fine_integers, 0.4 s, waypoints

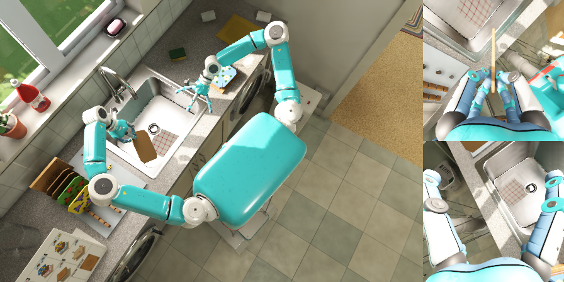R 423 -91 231, 1 66 -76, 38 -70 -60, 126, tips 0 -93 109, 92 0 110, 0 92 110, -93 0 110. L 478 221 282, -31 -27 -91, 25 -95 19, 4, tips 0 8 123, 10 0 123, 0 -10 122, -8 0 123. Base. Camera -115 295 1438, 26 -24 -93, -72 -69 -3
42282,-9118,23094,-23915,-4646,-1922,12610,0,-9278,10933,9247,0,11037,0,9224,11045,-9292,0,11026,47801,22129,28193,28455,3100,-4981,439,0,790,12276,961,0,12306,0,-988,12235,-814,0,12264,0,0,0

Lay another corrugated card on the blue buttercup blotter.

40903,-5164,24498,-22862,-4979,-2094,12610,0,-9238,10931,9257,0,11007,0,9299,11002,-9307,0,11033,45181,10740,26252,24787,7107,-4857,0,0,-812,11272,-1434,0,10705,0,1240,10692,1442,0,10683,6,2,0
